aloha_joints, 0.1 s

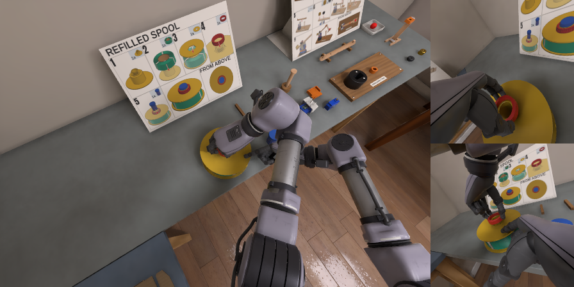R joints 47 -19 35 51 -75 -18, 555 141 59, -58 61 -54, 74 67 -3, 71, tips 15 -12 123, 26 104 125, 5 43 74, -11 40 66, -27 38 60. L joints 51 -12 39 -40 -108 116, 606 256 86, 0 0 -100, 38 -92 0, 52, tips 15 -13 124, 23 -79 125, 5 -80 125, -12 -43 56, -28 -40 51. Torso joints 545. Base. Camera 369 246 646, 39 7 -92, 16 -99 -1
[0.882, -0.203, 0.677, -0.702, -1.892, 2.029, 0.54, 0.015, -0.013, 0.124, 0.023, -0.079, 0.125, 0.005, -0.080, 0.125, -0.012, -0.043, 0.056, -0.028, -0.040, 0.051, 0.828, -0.327, 0.616, 0.893, -1.306, -0.315, 0.74, 0.015, -0.012, 0.123, 0.026, 0.104, 0.125, 0.005, 0.043, 0.074, -0.011, 0.040, 0.066, -0.027, 0.038, 0.060, 0.545, 0.000, 0.000, 0.000]

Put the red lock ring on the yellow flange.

[0.932, -0.195, 0.585, -0.651, -1.907, 2.140, 0.39, 0.016, -0.031, 0.121, 0.023, -0.070, 0.124, 0.005, -0.071, 0.123, -0.012, -0.043, 0.055, -0.028, -0.040, 0.051, 0.836, -0.330, 0.589, 0.866, -1.298, -0.296, 0.75, 0.015, -0.012, 0.123, 0.026, 0.108, 0.124, 0.005, 0.043, 0.074, -0.011, 0.040, 0.066, -0.027, 0.037, 0.059, 0.545, 0.000, 0.000, 0.000]
